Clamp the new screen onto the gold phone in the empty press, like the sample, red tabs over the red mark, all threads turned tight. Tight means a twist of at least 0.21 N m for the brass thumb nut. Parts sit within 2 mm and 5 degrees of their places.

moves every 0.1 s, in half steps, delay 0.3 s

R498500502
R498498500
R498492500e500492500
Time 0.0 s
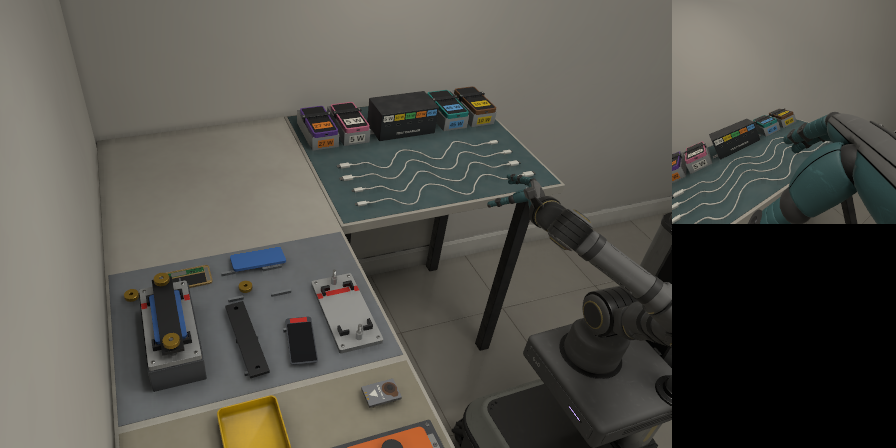C540 R601695514431544557558488580080t513490603i518589604m503590605e681716434

R498482500e500482500
R498470502e500470500
R498462502e500460500
R498452502e500452500
R498444500e500446502
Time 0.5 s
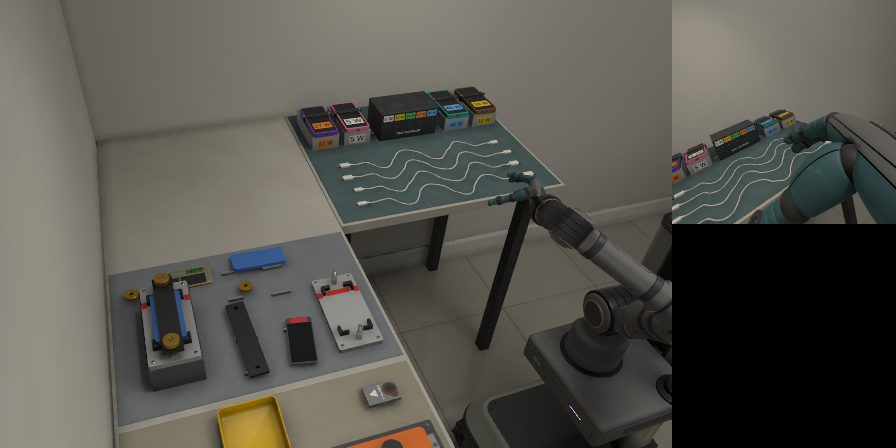C540 R601692514431544557558488580080t513490603i518589604m503590605e681713434

R498438500e498444502
R498438502e498444502
R498442502e498446500
R498448502e500446500
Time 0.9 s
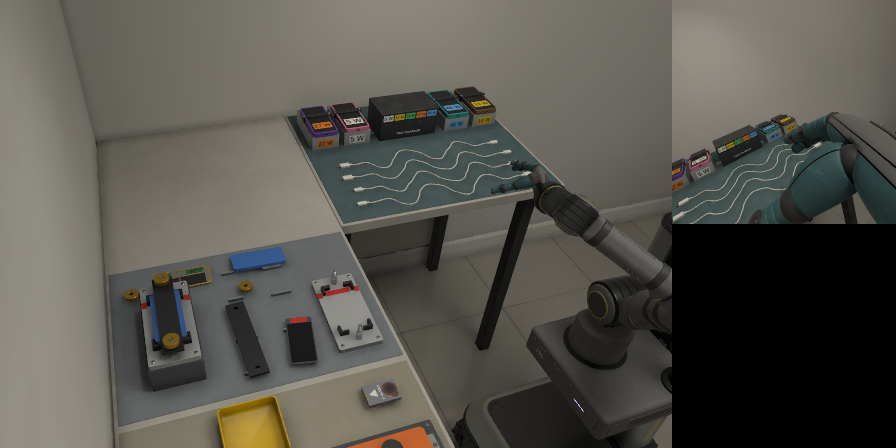C540 R601683514431544557558488580080t513490603i518589604m503590605e681704434

R498446500e500446500
R498448500e500446500
R498446502e500446500
R498446502e500446500
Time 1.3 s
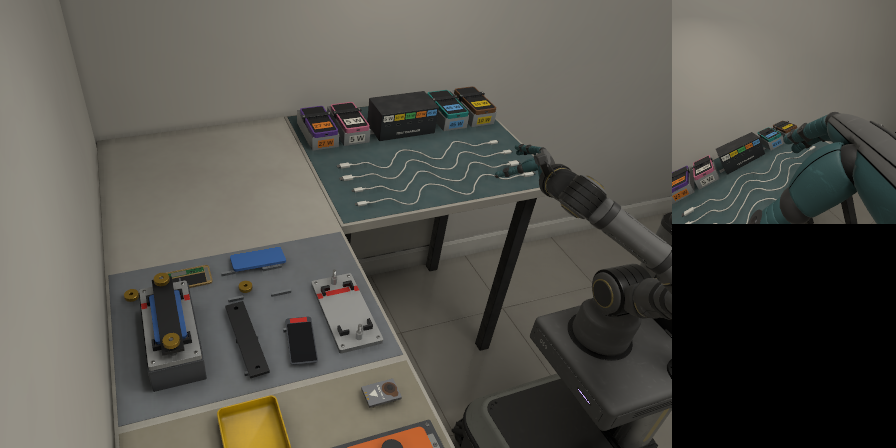C540 R601673514431544557558488580080t513490603i518589604m503590605e681695435

R498448502e500446500
R498446500e500446500
R498446500e500446500
R498446500e500446500
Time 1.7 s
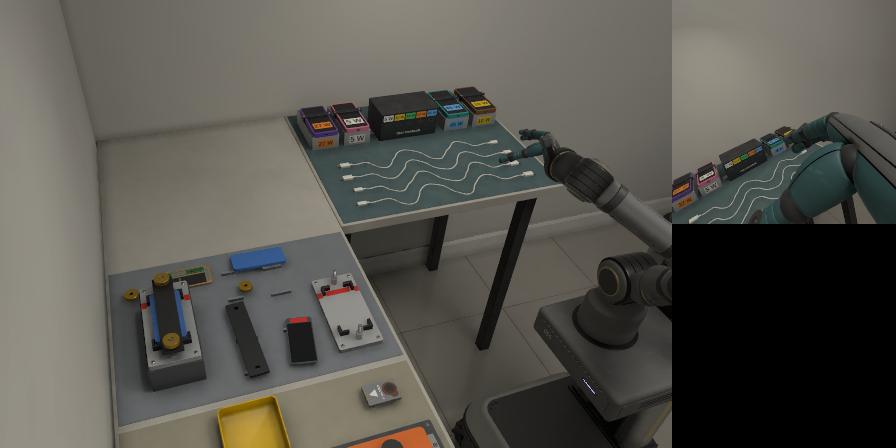C540 R601663514431544557558488580080t513490603i518589604m503590605e681686435

R498446502e500446500
R498448502e500448500
R498446502e500448500
R498450502e500448500
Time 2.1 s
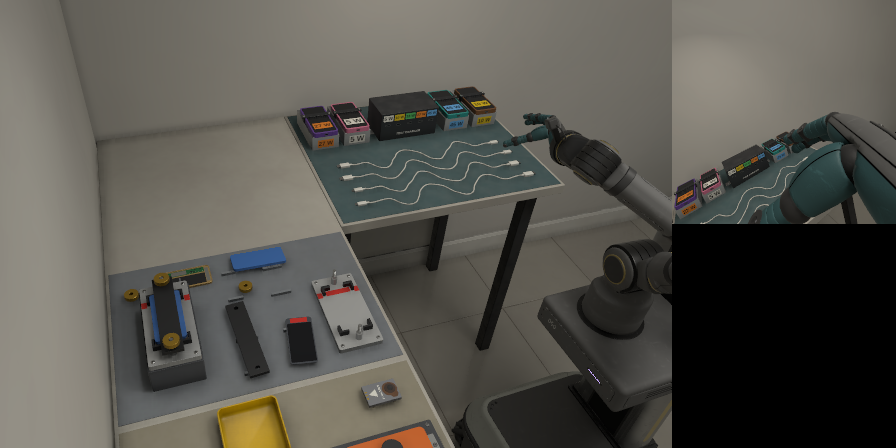C540 R601654514431544557558488580080t513490603i518589604m503590605e681676435

R498448502e500448500
R498450500e500448500
R498448500e500448500
R498448500e500448500
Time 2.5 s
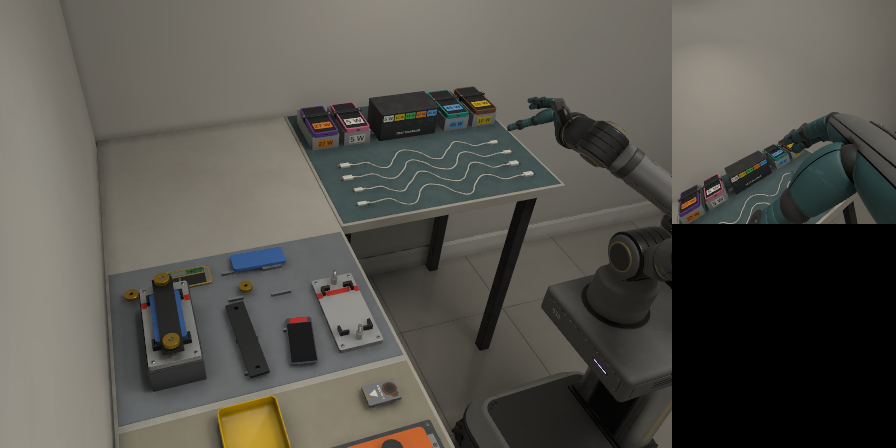C540 R601645514431544557558488580080t513490603i518589604m503590605e681667435

R498448502e500448500
R498448502e500448500
R498446502e498448500
R498450502e500448500
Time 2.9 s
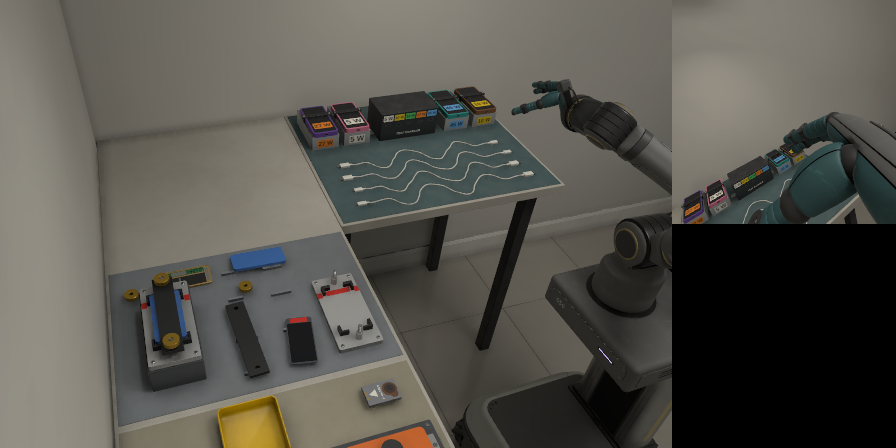C540 R601636514431544557558488580080t513490603i518589604m503590605e681658435

R498452502e500450498
R496458502e502450498
R496464500e502456496
R496474500e502468498
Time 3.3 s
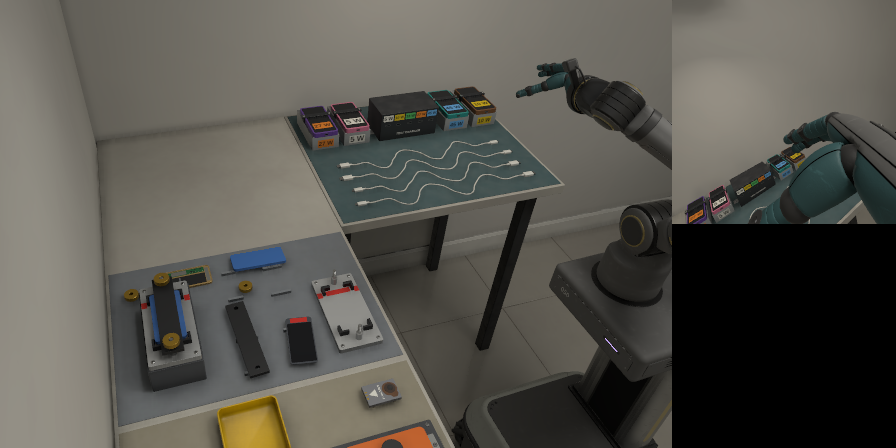C540 R601627514431544557558488580080t513490603i518589604m503590605e681649435

R498484500
hold
hold
hold
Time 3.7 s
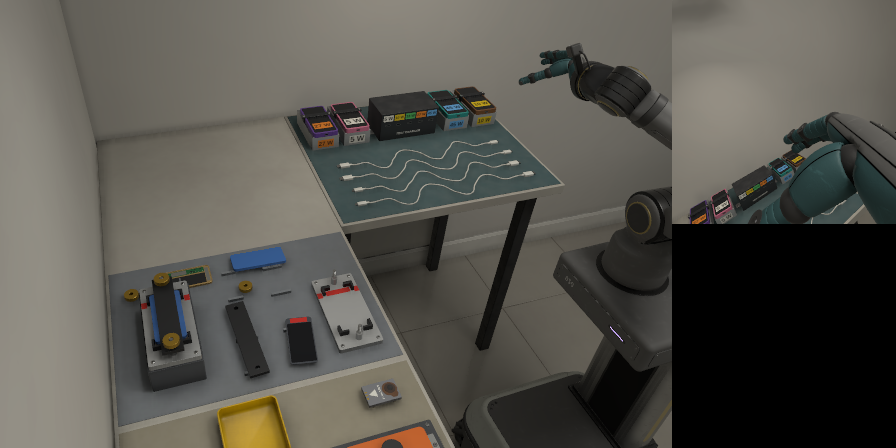C540 R601622514430544557558488581080t513490603i518589604m503590605e681643434

hold
B503499500
B511498500
B523496499
B536495499
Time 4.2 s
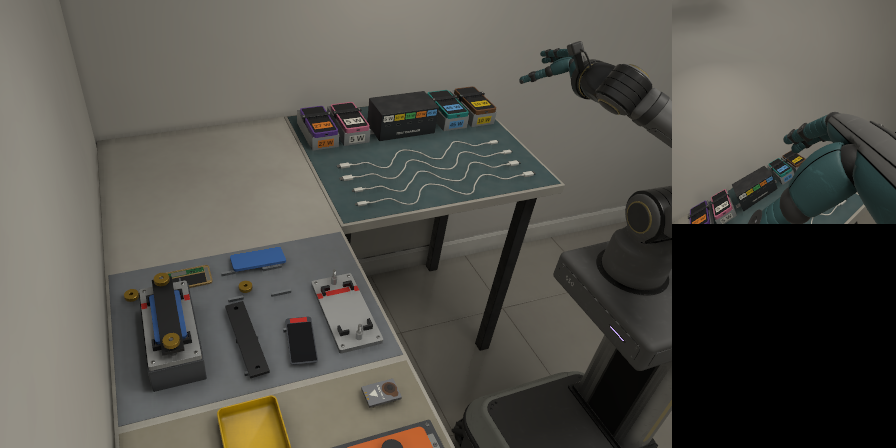C540 R601622514430544557558488580080t513490603i518589604m503590605e681643434

B547493498
B556491498
B563489498
B568489498
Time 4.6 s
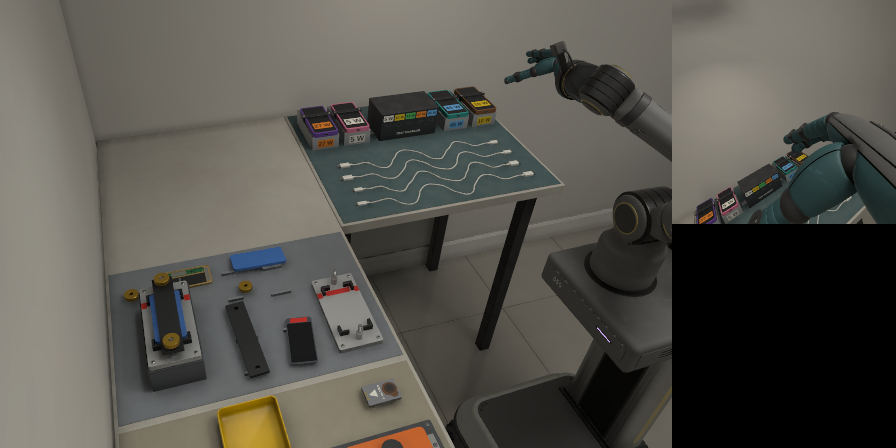C540 R588622512431544557558488580080t513490603i518589604m503590605e668643432

B571488498
B571488498
B570489498
B566490498
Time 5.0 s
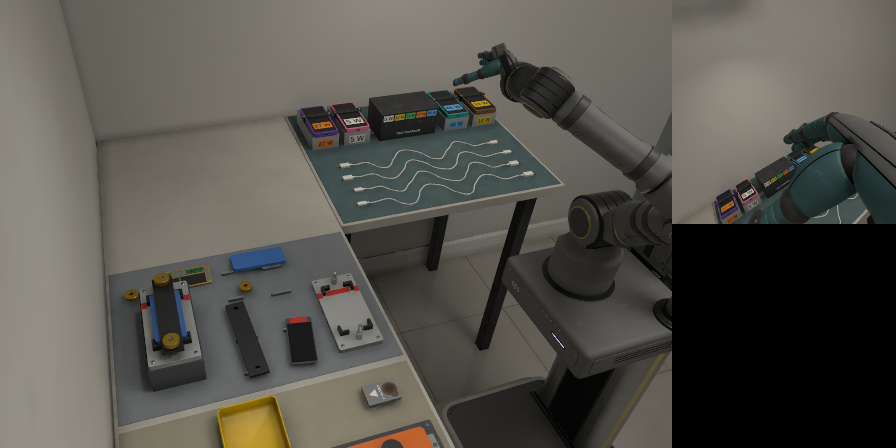C540 R562622507431544558559488580080t513490603i518589604m503590605e642643427

B560491498
B551491498
B541493498
B530495499
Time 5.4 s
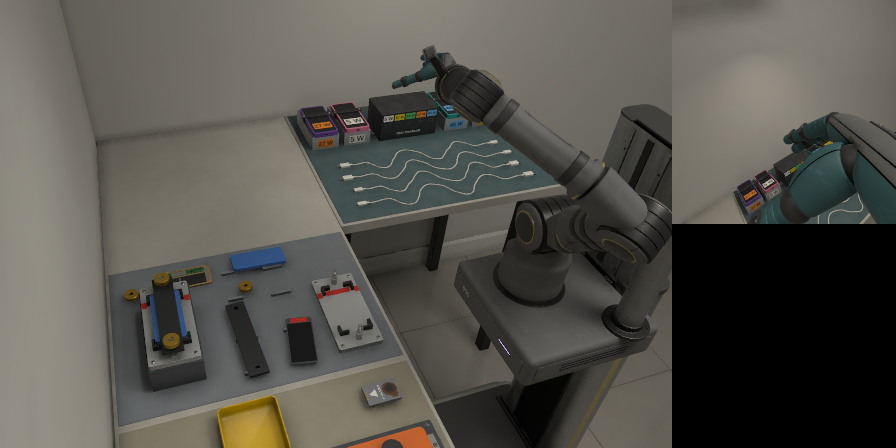C540 R536622503431544558559487580080t513490603i518589604m503590605e615643422

B518497500
hold
hold
hold
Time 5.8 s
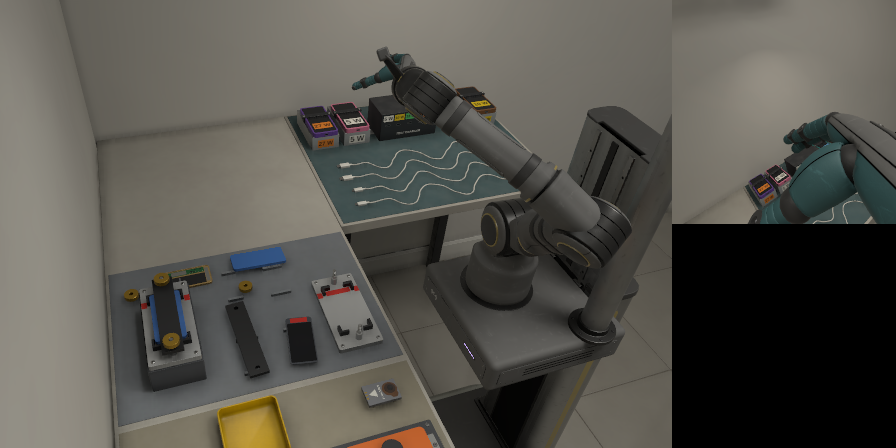C540 R522622501432544558559487579080t513490603i518589604m503590605e602643420

hold
hold
hold
Ri499500500m500489500
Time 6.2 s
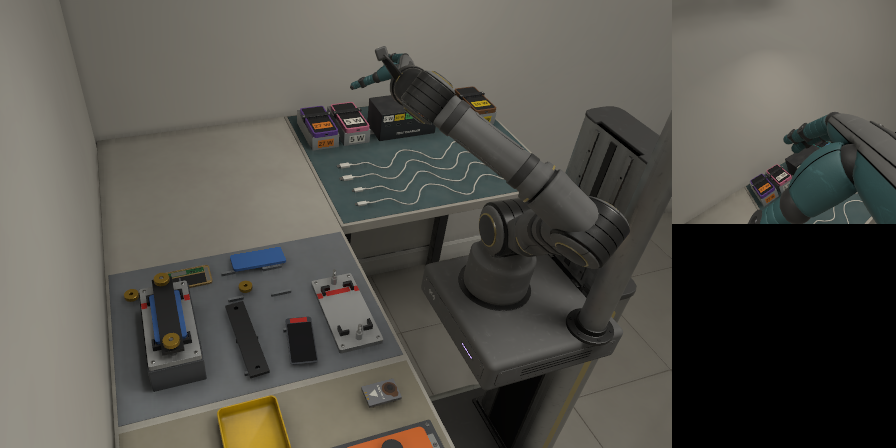C540 R523622501431544558559488579080t513490603i518589604m503590605e602643420

Ri497500500m500467492
Ri496500500m501452473
Ri496500500m502460461
Rm502480466
hold
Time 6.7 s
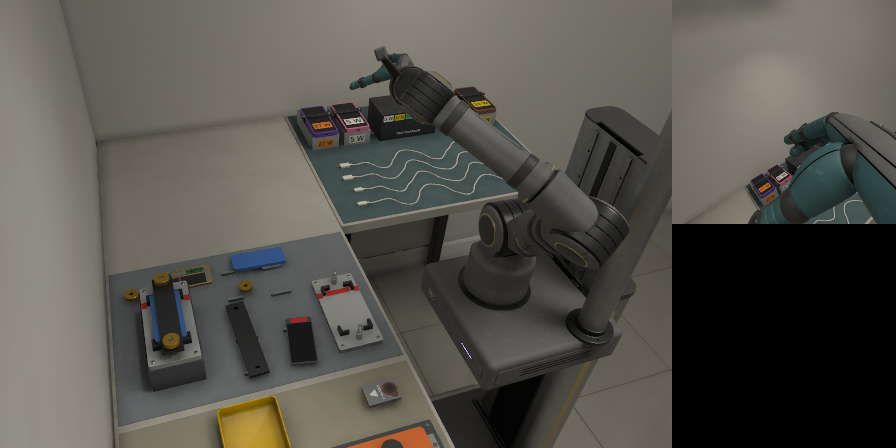C540 R523622501431544558559488579070t513490603i515589604m504557597e602643420

hold
hold
R494504501t500504501i500495501
R492508501t500508500i500490497
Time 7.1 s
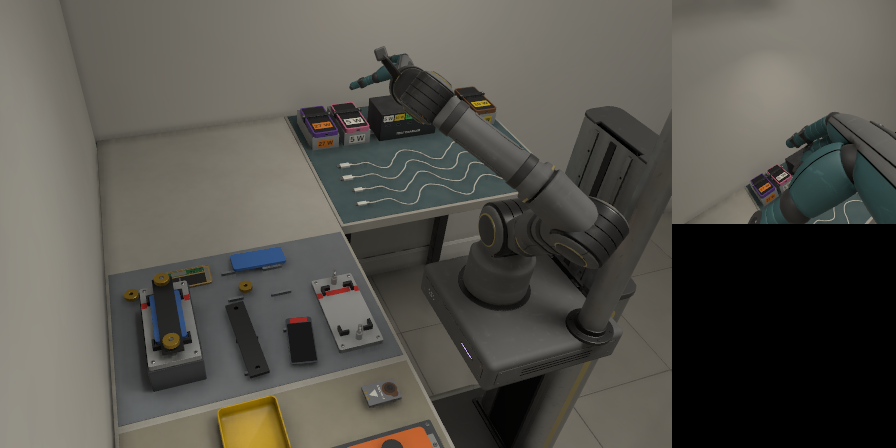C540 R523622501431544558559488579060t513490603i513588604m505537563e602643420

R492510501t500511496i500488491
Rt500513490i500491489
Rt500513492i500495495m500500499
Rt501515498i501489500m500500498
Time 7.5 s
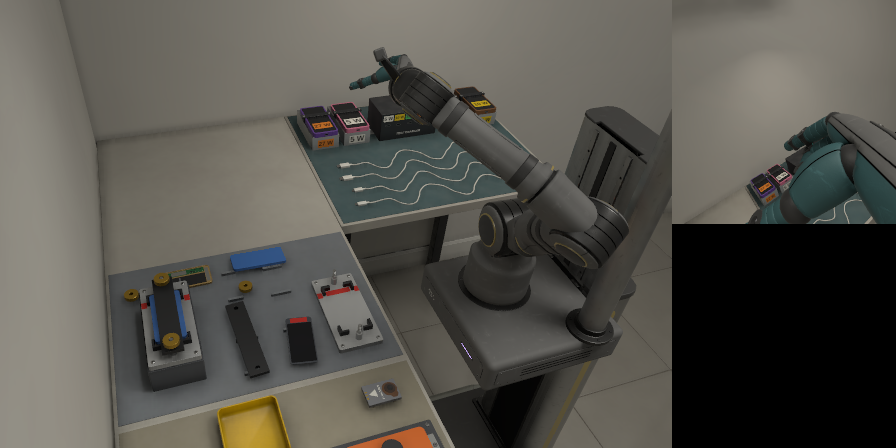C540 R522623501431544558559487579049t513495604i513578605m505537563e602643420

Rt500501496i500498496m499500500
Rt500503499i500496499m500500499
Rt500512496i501489496m500500498
R496498502t499497497i499503498m500500501
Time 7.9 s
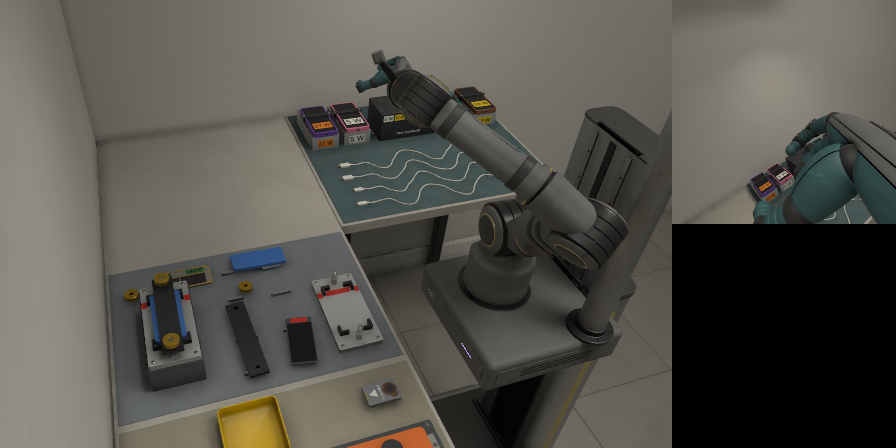C540 R522623501431544558559487579027t513512597i513567598m505537562e602644420

Rt500502500i500498498m500499500
Rt500494497i499506498m500500502
Rt500495498i500505499
Rt500494498
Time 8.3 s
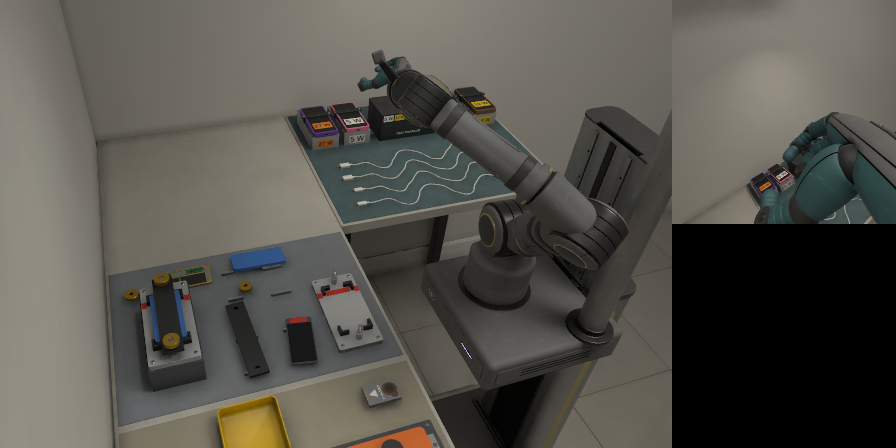C540 R522623501431544558559488579023t513515593i513564594m505537561e601643420

hold
hold
R496502502500498500500
R488506503496492498500
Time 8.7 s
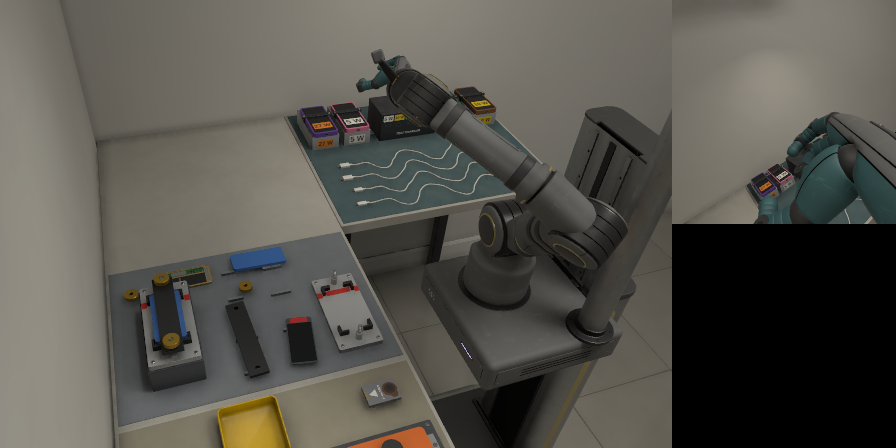C540 R522623501431544558559488579032t513508592i513570592m505537563e601643420

R472512503489478495500e512482517
R452518501479460494500e520466534
R431526495473442493500e527454550
R412530487469426495500e533442569
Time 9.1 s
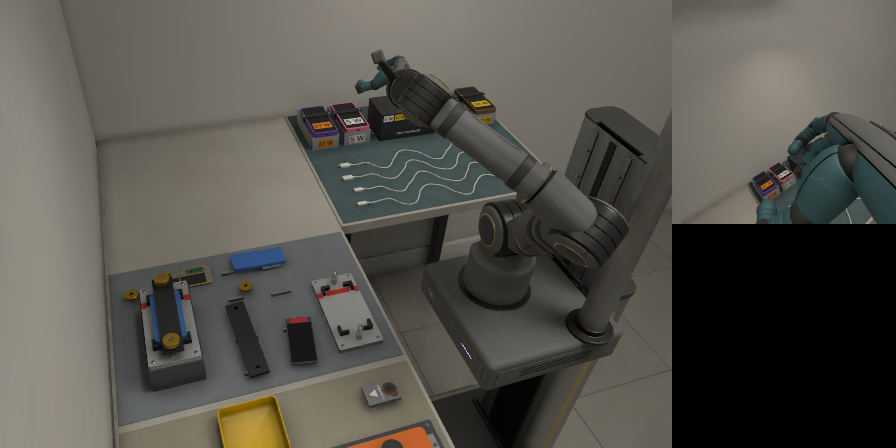C540 R519624501428547552553489584033t513508592i513570592m505537563e602642421

R397534478470414499500e531434587
R387534471472408505500e523430606
R380536468475408513500e508430622
R374542471478416520500e487436632
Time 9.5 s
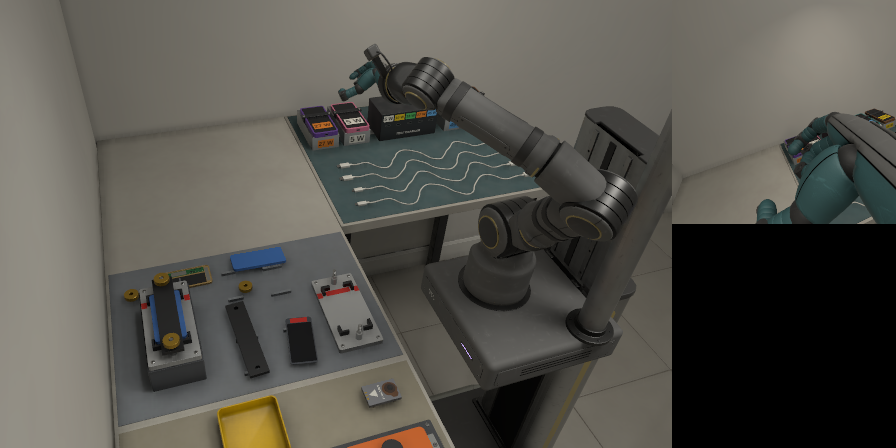C540 R506629498417554515520503598033t513508592i513570592m505537563e607633431

R373558481482430524500e463444634
R375584493488450523500e439456631
R380616504495470515500e418470619
R391650511504486504500
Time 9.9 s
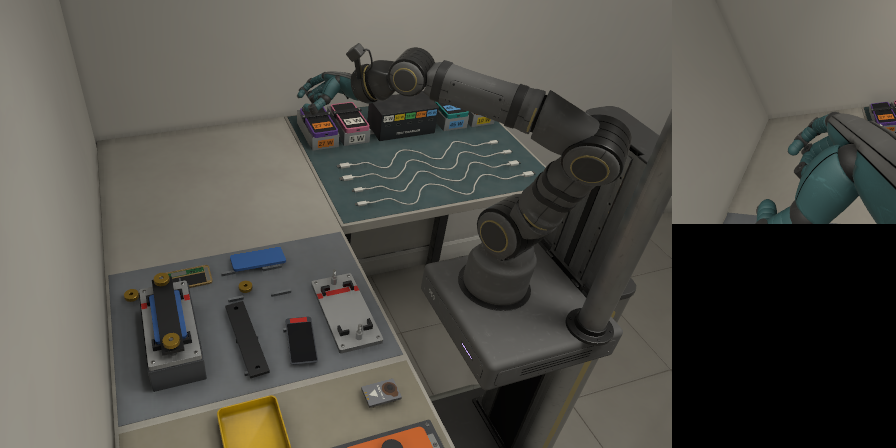C540 R486636491418545465469515594033t513508592i513570592m505537563e606622453

R407680513513500491500
R431700513522508478500
R457706510529512467500
R483700510532512461500
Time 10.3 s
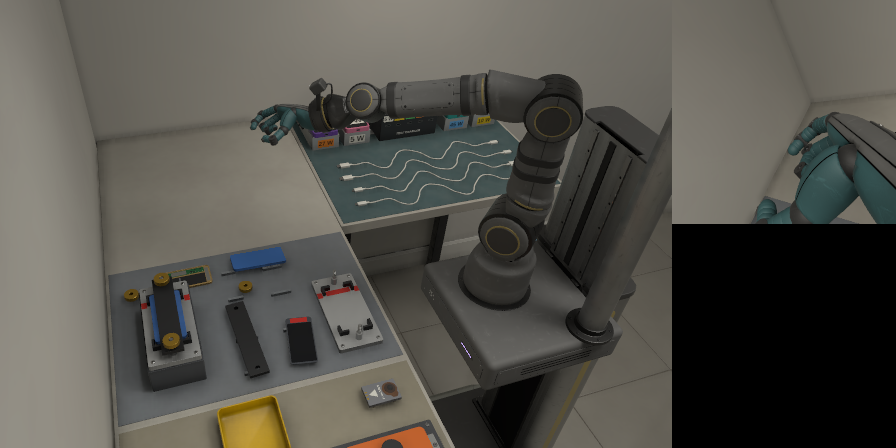C540 R467658492421542454456514589033t513508592i513570592m505537563e590618471

R505680508534512458500
R517648508530508463500
R521608506523506470500
R517566504514504480500
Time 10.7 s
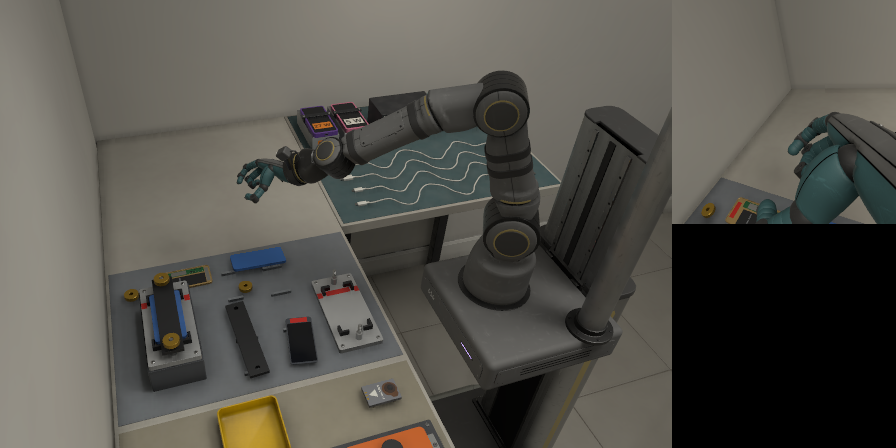C540 R462693494430564469464506593033t513508592i513570592m505537563e572622475

R508532501507502489500
hold
hold
hold
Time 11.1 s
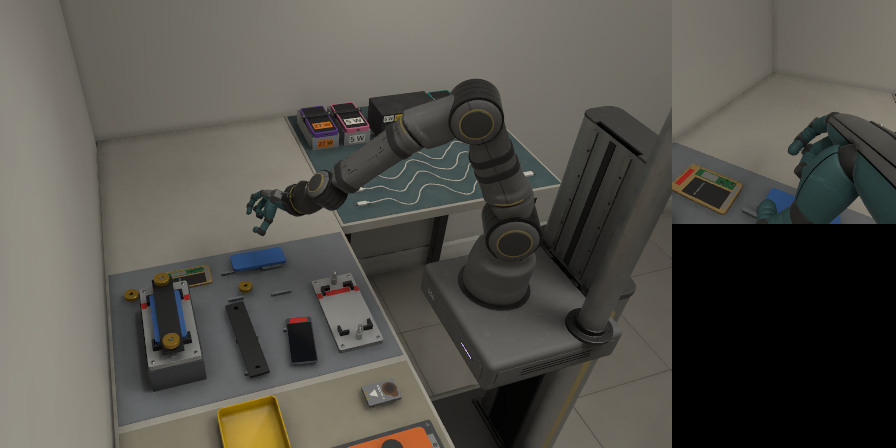C540 R466708495439576478467500594033t513508592i513570592m505537563e565625474

hold
hold
R500498500
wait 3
R482494498t500498503i500503503
R459488496t500495506i500506507
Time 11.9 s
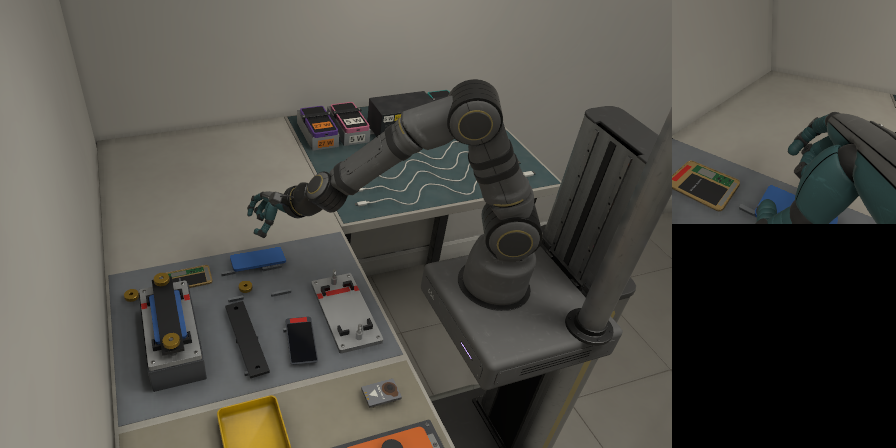C540 R466708495440577478467500594033t513508592i513570592m505537563e565625474

R429490493
R407500491i500503504
R393518491t500498502
R386534489
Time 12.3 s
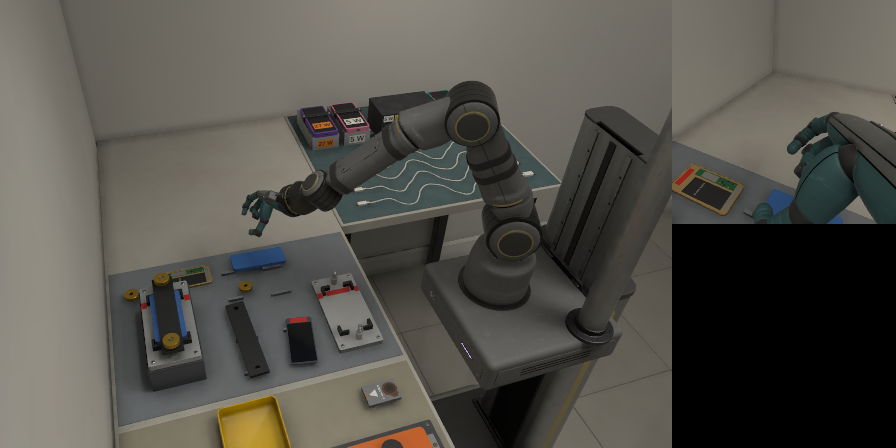C540 R460707494440577478467500594040t513504597i513576598m505537563e562626474

R391552491
R399568492500500502500
R413584495
R425596494
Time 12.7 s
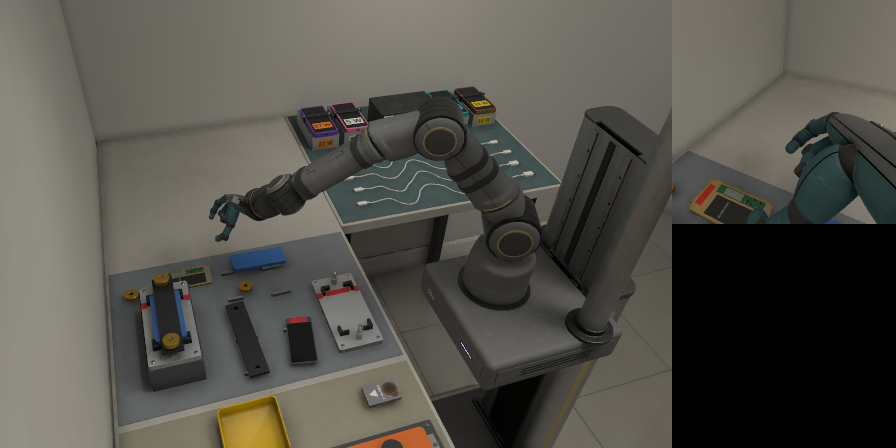C540 R442712492440577478467501594042t513502599i513577600m505537563e548637475

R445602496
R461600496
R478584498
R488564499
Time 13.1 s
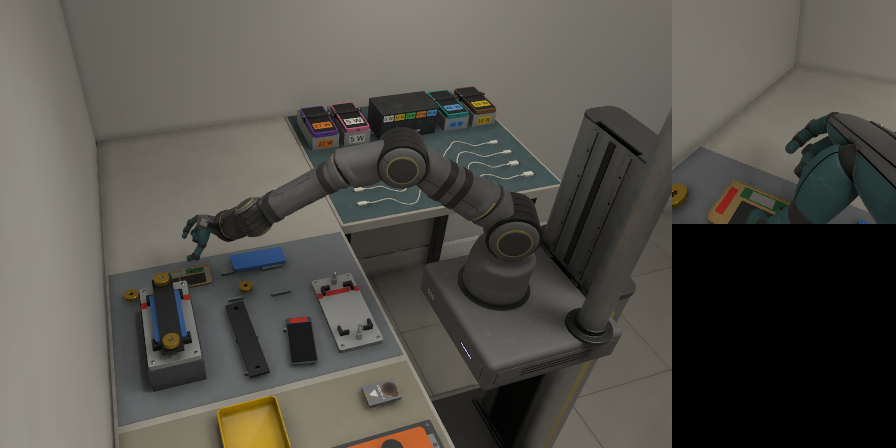C540 R428728491440577478467501594042t513502599i513577600m505537563e535654475

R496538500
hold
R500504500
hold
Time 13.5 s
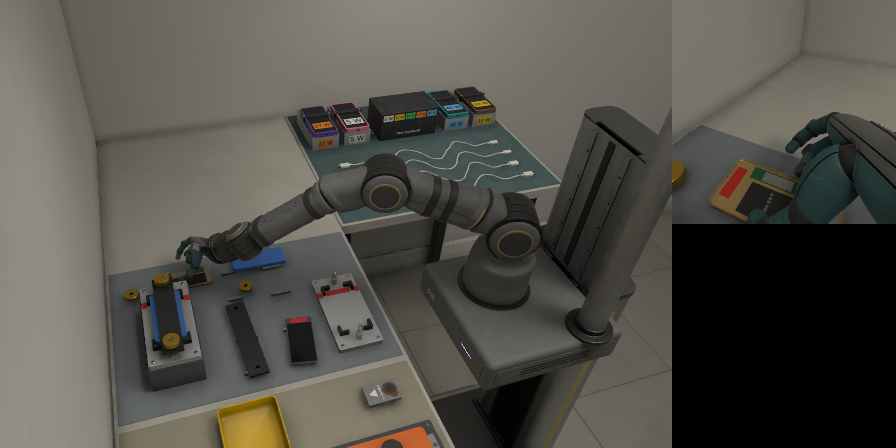C540 R425740491439577478467500594042t513502599i513577600m505537563e531665474

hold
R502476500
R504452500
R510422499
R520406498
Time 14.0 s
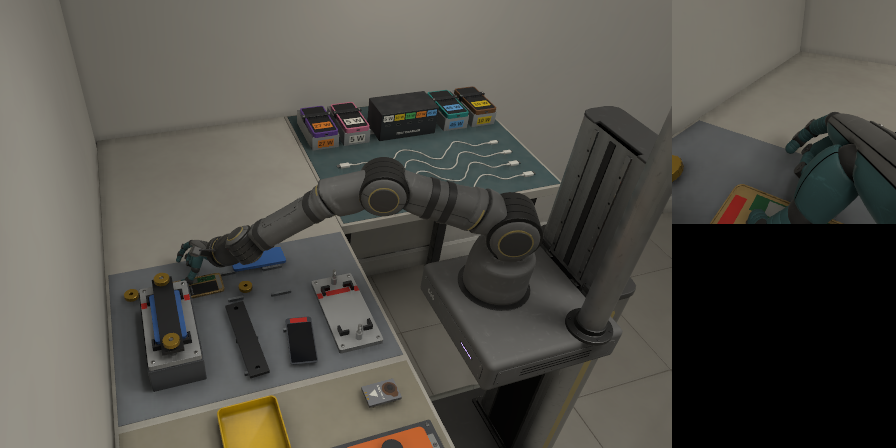C540 R425741491439576478467500594042t513502599i513577600m505537563e531665474

R533394493
R547396487
R556426478
R556470474502498498500
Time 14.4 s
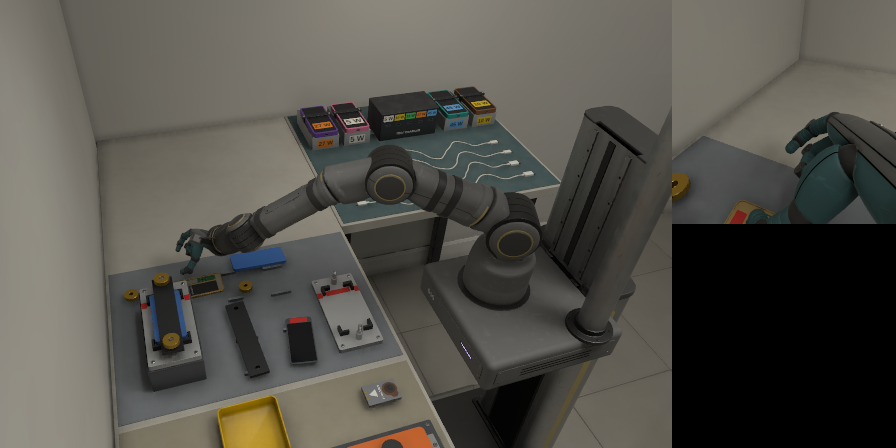C540 R427728491439576478467500594042t513502599i513577600m505537563e536653475

R534534476
R506580483
R489608491
R486606497
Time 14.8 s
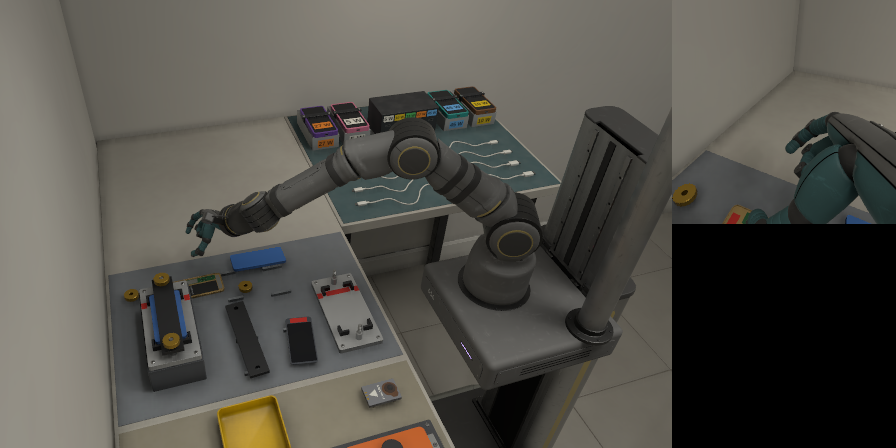C540 R436717487439577478466500594042t513502599i513577600m505537563e543642473

R492590499
R496568500
R498540498
R500518500
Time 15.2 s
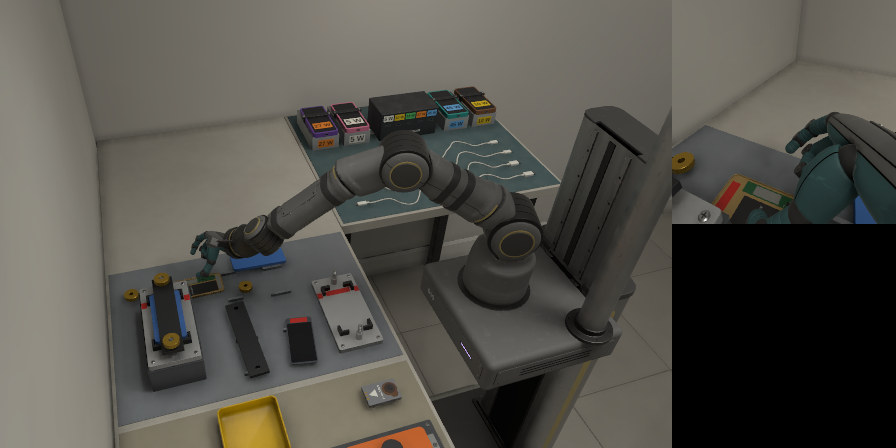C540 R435734485440577478466500594042t513502599i513577600m505537563e536653471

hold
hold
hold
R500512502
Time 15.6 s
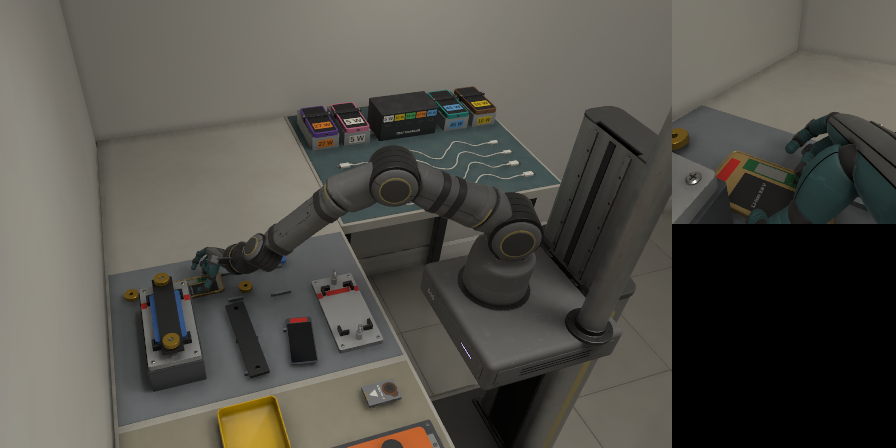C540 R435741485440577478466500594042t513502599i513577600m505537563e534656470

R500526502
R500538502
R500536502
R500524500
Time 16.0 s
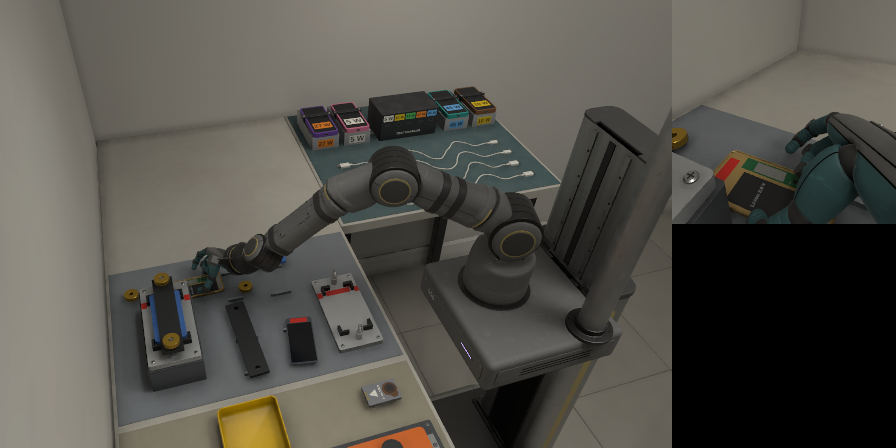C540 R435742485440577478466500594042t513502599i513577600m505537563e534657470

R500512500
hold
hold
hold
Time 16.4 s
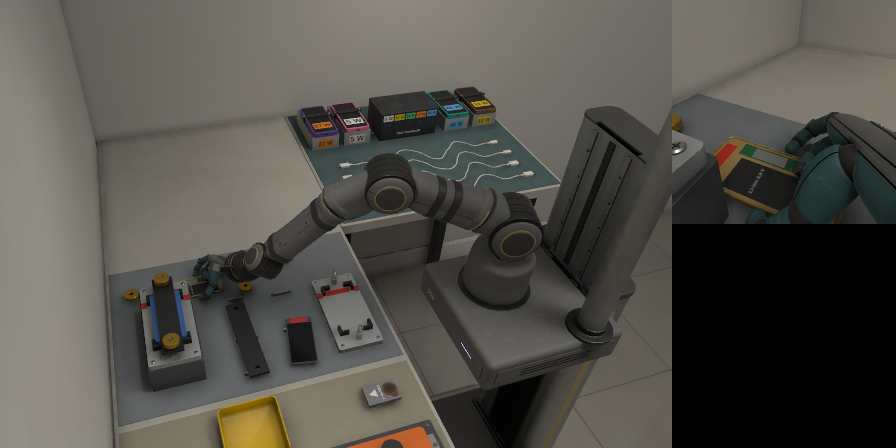C540 R435747486440577479466500594042t514502598i513577600m505537563e532660470

Rt499506494i500495494
R500506500
Ri499495494
Rt499502502i499497501m500500499
Rt500507503i501490502m500500497
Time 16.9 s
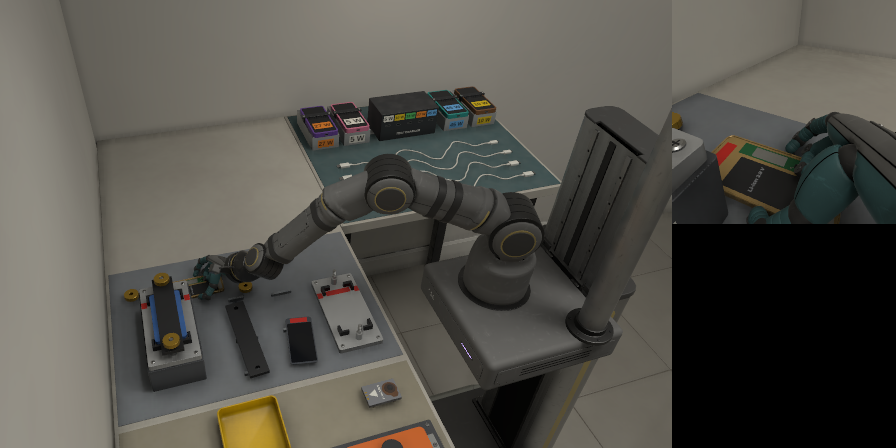C540 R435748485440577478466500594036t513506594i513574595m505537563e532661470

R500500500t501513502i502484501
Rt501516500i502483499m500500497
Rt500516498i501484497m500500497
R500508498t499514498i500487497
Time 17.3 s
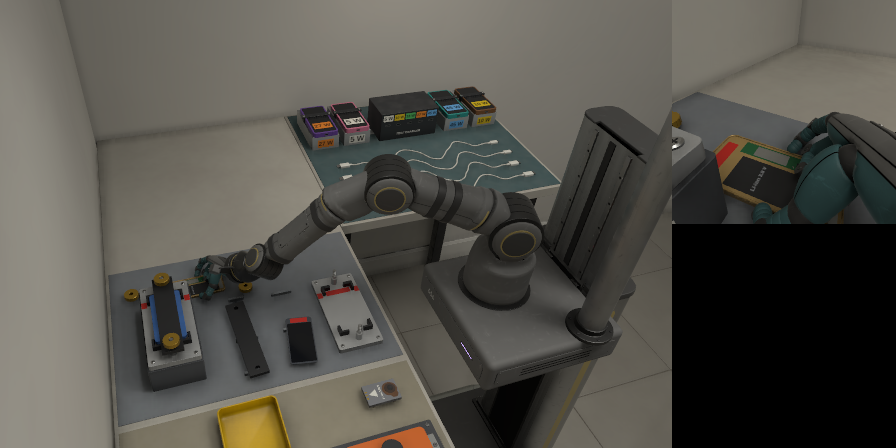C540 R435747486440577479466500594035t514506596i513572596m505537560e532661470

R500510498i501486496m500500497
R500506498
R500500498
R500490498m500500498
R500478498
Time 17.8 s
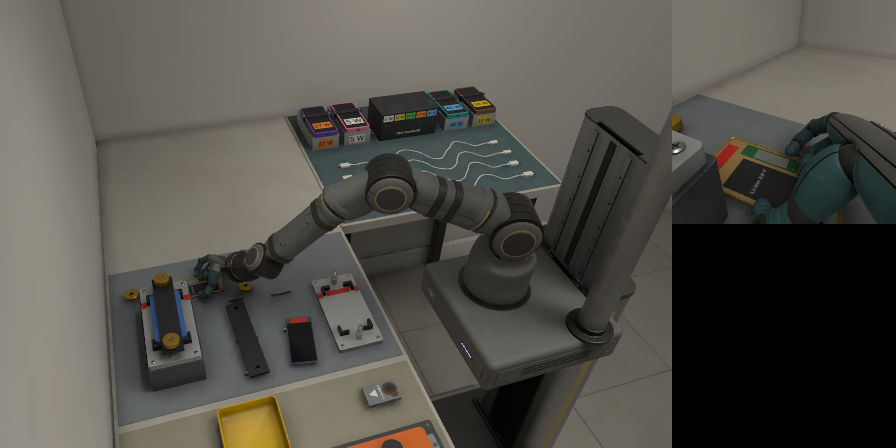C540 R435747486440577479466499594032t515508596i514570596m505537556e532660470

R500468500
R500464502m500501498
R500472502
R500482500
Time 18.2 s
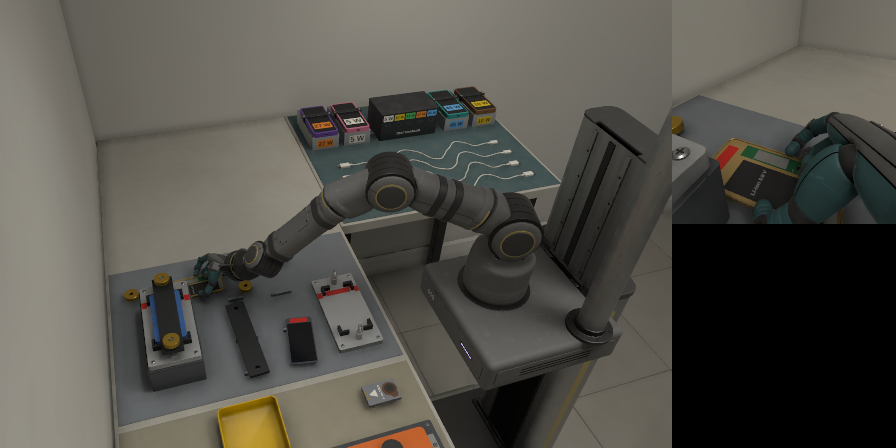C540 R435744485440577478466500594032t513508596i514570596m505537554e533658470

hold
hold
hold
R500478500500510500500t502514498
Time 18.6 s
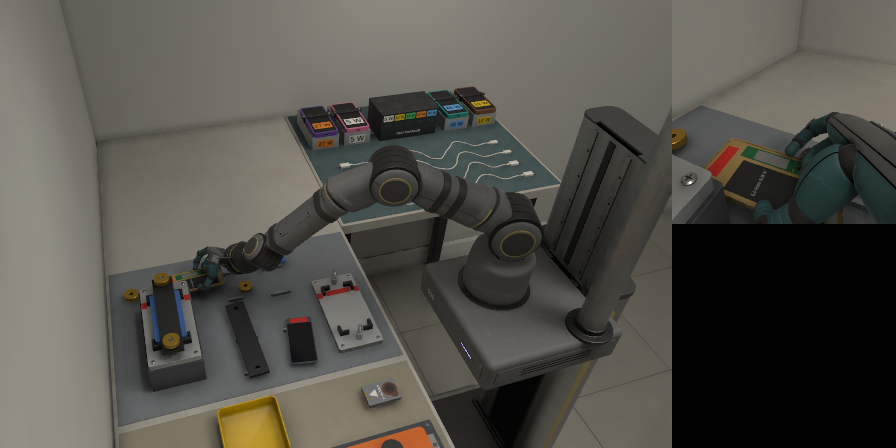C540 R435741485440577478466500594033t513508596i514570596m505538553e534656470

R504456500498524500500
R512428495498542500500
R525414489498554500500
R546408481500562498500
R570410475500566498500
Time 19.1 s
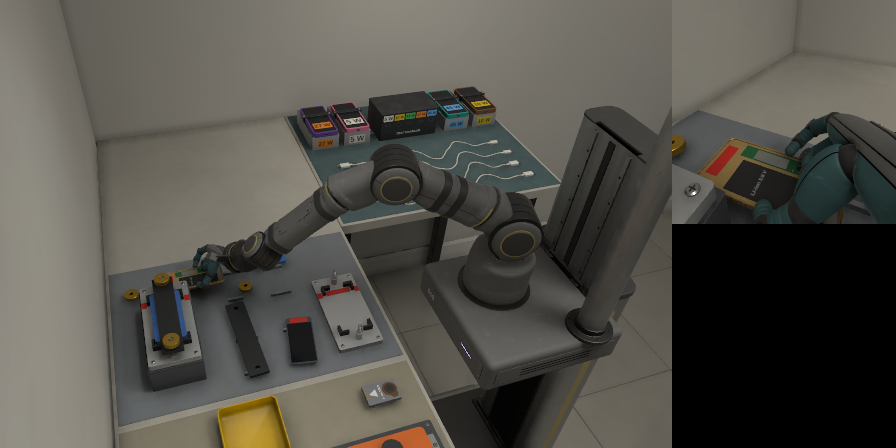C540 R435736486438577483474500596033t514508596i514570596m505538553e536653469

R593424470500568500500
R609440469498570500500
R622460470498568500500
R628474469500566500500
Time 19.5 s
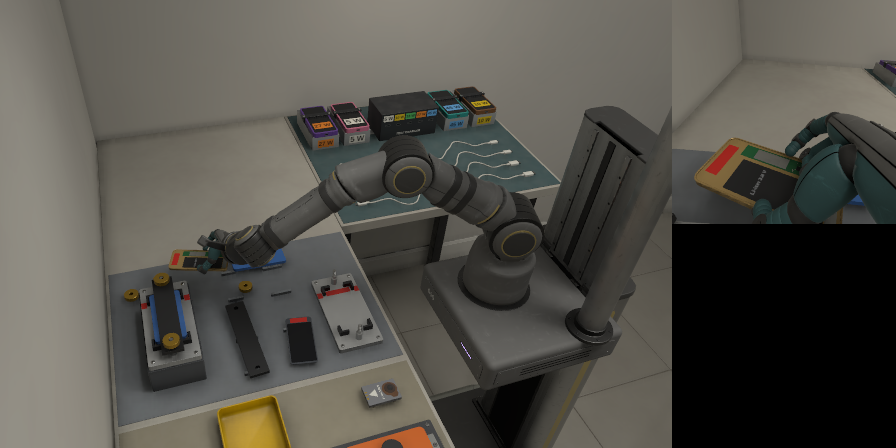C540 R446719483437577509514501599033t514508596i514570596m505538553e540646465

R631488469500564500500
R632496471500562500500
R632506473500560500500
R630514475502556500500
